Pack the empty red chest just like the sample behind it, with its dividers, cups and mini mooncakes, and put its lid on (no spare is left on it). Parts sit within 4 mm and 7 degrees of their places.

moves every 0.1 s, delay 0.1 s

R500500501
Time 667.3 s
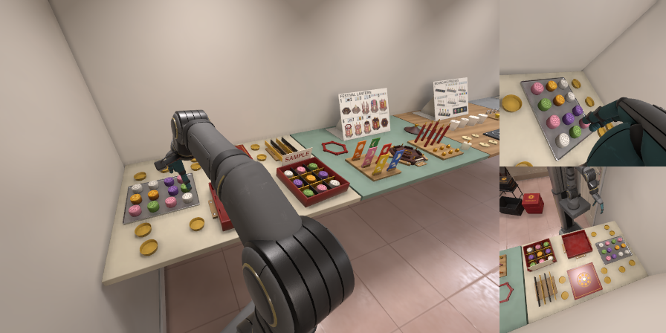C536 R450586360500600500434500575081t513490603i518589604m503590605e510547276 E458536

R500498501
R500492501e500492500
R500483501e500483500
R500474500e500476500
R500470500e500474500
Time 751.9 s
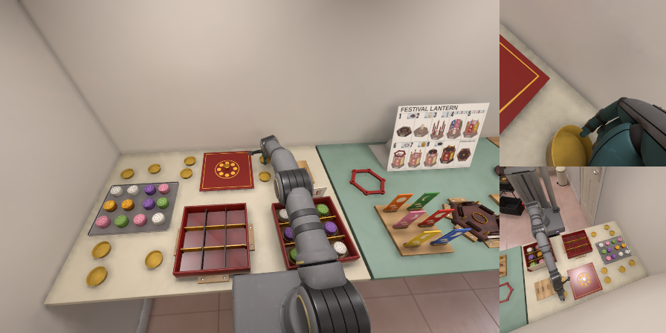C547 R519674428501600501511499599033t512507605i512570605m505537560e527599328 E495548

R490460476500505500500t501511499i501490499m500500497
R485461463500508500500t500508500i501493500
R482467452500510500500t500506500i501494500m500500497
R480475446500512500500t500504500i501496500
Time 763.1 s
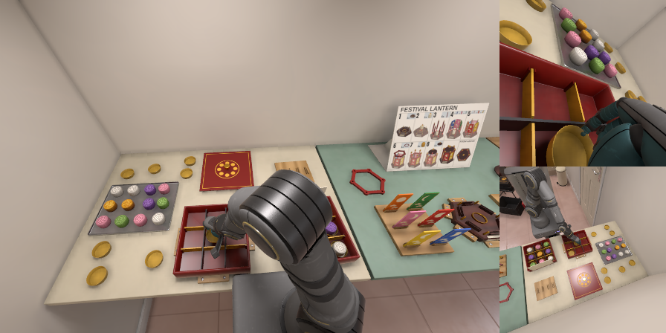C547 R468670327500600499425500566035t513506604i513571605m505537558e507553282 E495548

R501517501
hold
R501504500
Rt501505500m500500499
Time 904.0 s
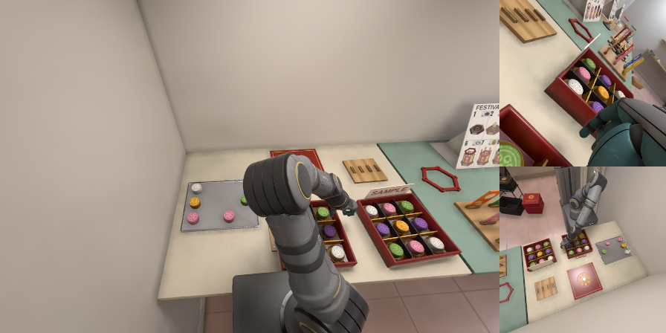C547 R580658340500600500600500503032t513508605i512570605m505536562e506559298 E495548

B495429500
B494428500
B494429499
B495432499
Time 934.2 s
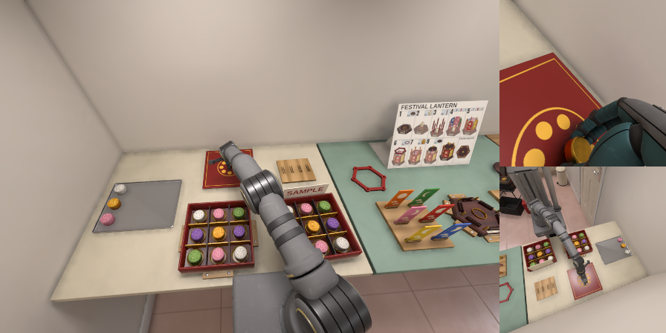C547 R475673415500600500493500600024t513519605i520555606m505556605e506596321 E495548

Rt500510498i499496499m500498499
Rt500512497i499494498m500497498
R501491499i499495499
R501476497t501509498i499494499m500495498
R500461487t501509498
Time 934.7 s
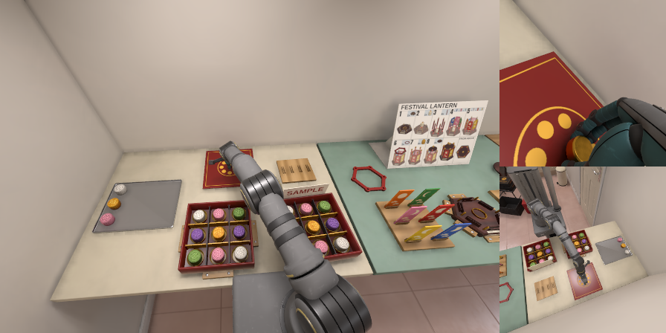C547 R475673415500600500493500600019t513523604i520554605m505555605e506596321 E495548

R499452471t502509498i499493498
R498454455
R498461443t502510498i499493498m500495499
R498471437499500499500
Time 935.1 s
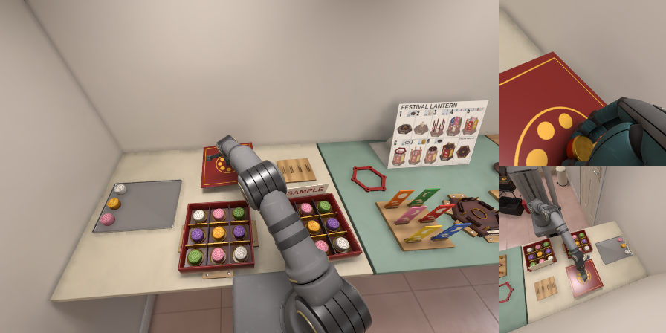C547 R474659407499600501492499600017t513524604i520553605m505553604e505580314 E495548

R498478433
R498483431
R498487430
R498491430
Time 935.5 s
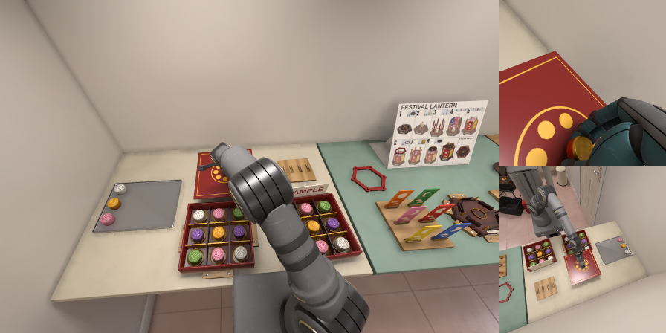C547 R473650382500600501492499600017t513524604i520553605m506552605e503560293 E495548

R498494430t501511497
R498497430
R498500429
R498504430
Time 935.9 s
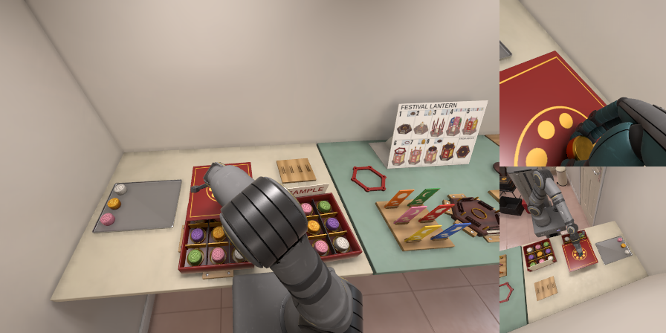C547 R472649362500600500492500600017t513524604i520553605m506552605e503554279 E495548

R498508431
R499513439
R499517451
R500516468
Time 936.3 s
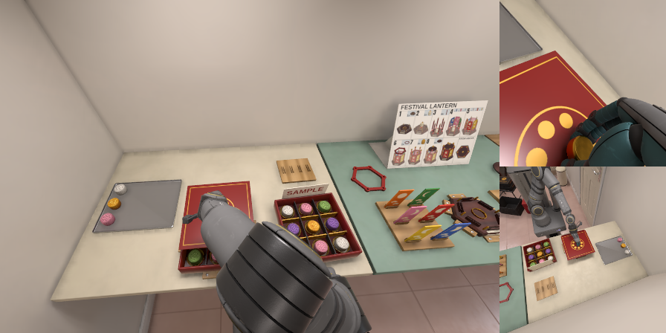C547 R471652336500600500492500600017t513524604i520553605m506552605e504552259 E495548

R500510483500500500500
R501504494
hold
hold
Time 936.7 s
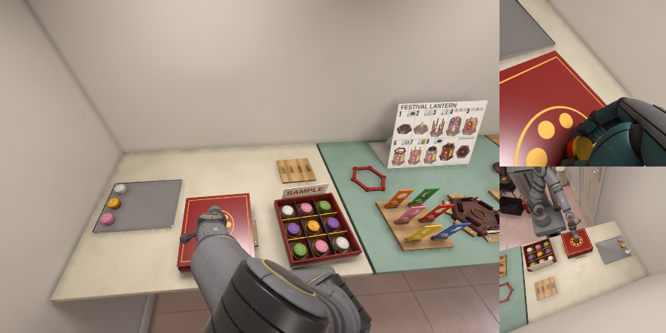C547 R471656330500600500492500600017t513524604i520553605m506552605e502553256 E495548

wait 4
R501499501
hold
hold
R501500501498500501500
R501500501496501502500
R501502501495501502500
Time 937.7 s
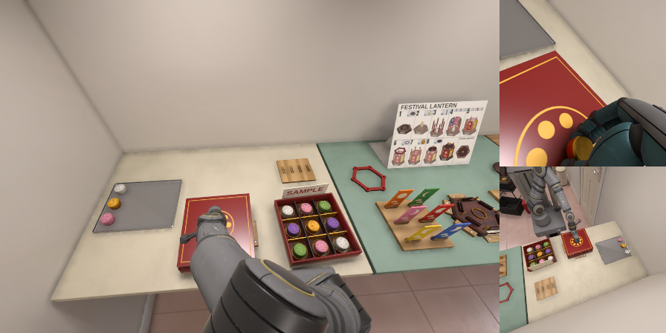C547 R471656330500600499492501600017t513524604i520553605m506552605e503553257 E495548

R500503501
R500505500
R501505500500500501500
R501506500
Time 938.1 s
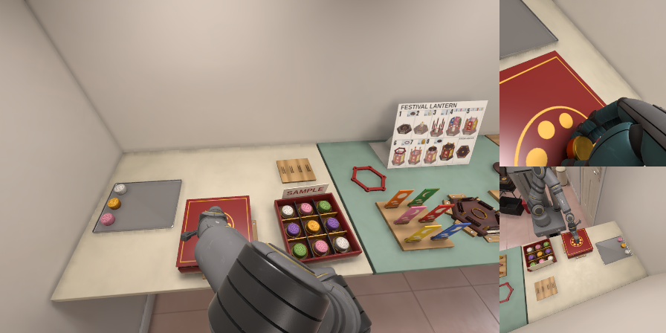C547 R470657330498600495493504600017t513524604i520553605m506552605e503552259 E495548

R501506501
R501506501
R501505501
R501505500
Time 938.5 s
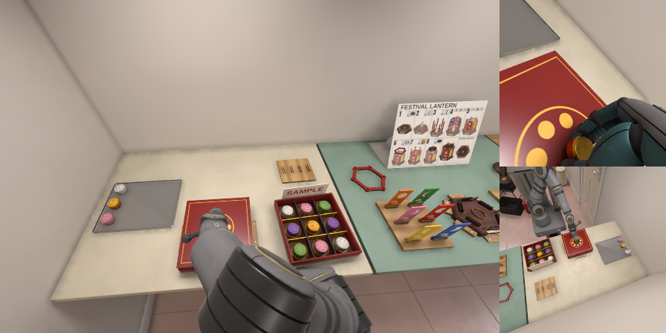C547 R470660330498600496493504600017t513524604i520553605m506552605e501554259 E495548

R501506500t500511497i500494498
R501505501
hold
hold
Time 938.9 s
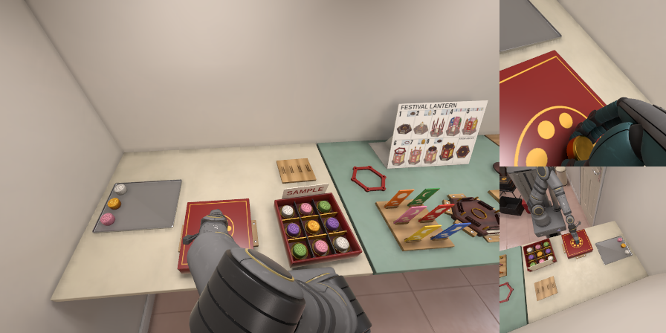C547 R470662330498600496493504600016t513524604i520552605m506552605e498555259 E495548

hold
Rt500506499i499497500m500499500
Rt500501500i500500501m500500501
Rt500499500i500501500m500501500
Rt500499500i500502500m500502500
Rt500498500i500503500m500503500
Rt500498500i500504500m500504500
Rt500493500i500510500m500511500
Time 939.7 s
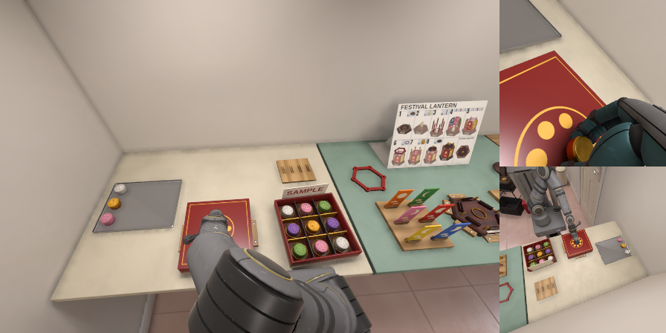C547 R470662330498600496493504600021t513521605i520554605m506554605e498555259 E495548

R501499501t500494500i500512500m500512500
R501493501t500496500i500511500m500511500
R501484500i500508500m500508500
R501472500i500500501m500501501
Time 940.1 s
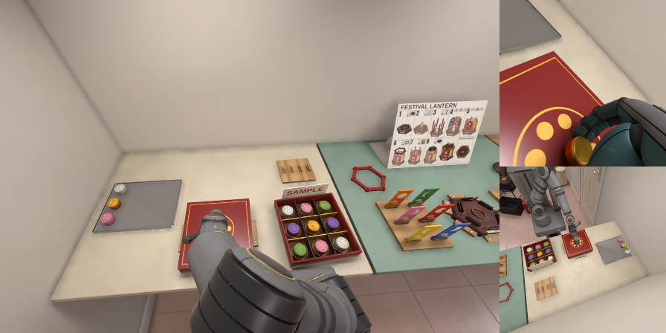C547 R470661330498600496493504600038t513516605i520566605m506566605e499555259 E495548

R501462500501500499500i500497501m500497501e537479502
R500455501502500499500i500496500e544479503
R500453501503500498500m500497500e547481506
R501458500e543485509
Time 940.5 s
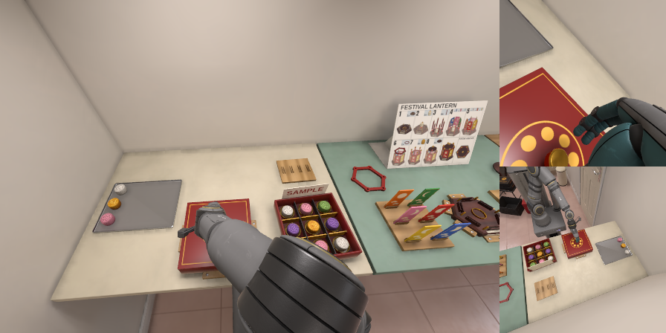C547 R470646330498600498493502600037t513515605i520564605m506565606e514547260 E495548

R502467500502500498500e537489513
R502480501
R501491501
hold
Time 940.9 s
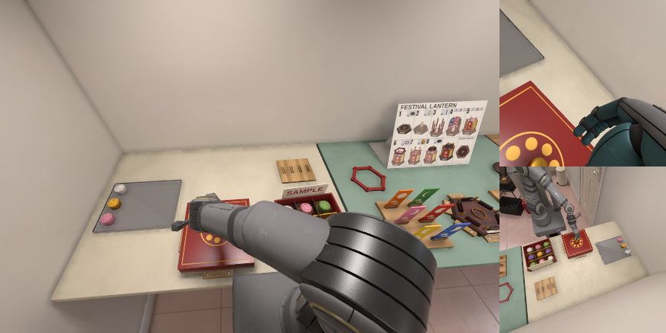C547 R470638330500600499493501600036t513515605i520564605m506564605e523545263 E495548

hold
hold
hold
hold
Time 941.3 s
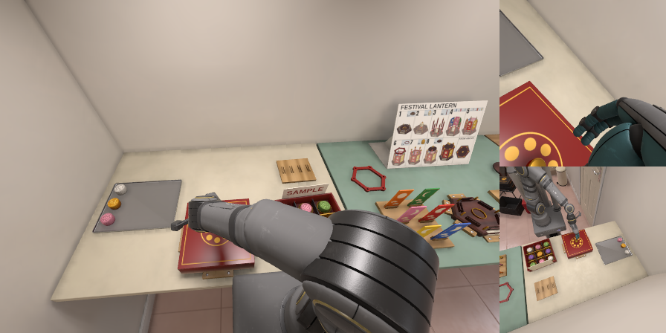C547 R470638330500600500493500600036t513515605i520564605m506564605e524544263 E495548

hold
hold
hold
hold
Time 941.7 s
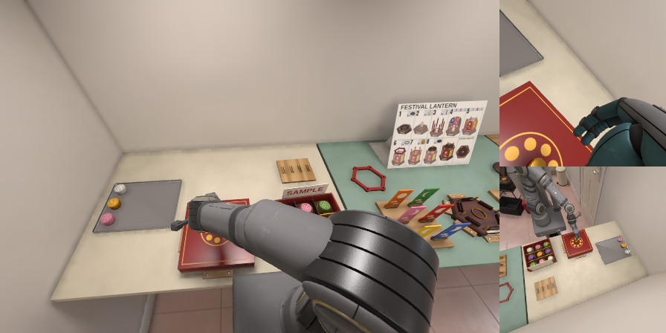C547 R470638330500600500493500600036t513515605i520564605m506564605e524544263 E495548

done
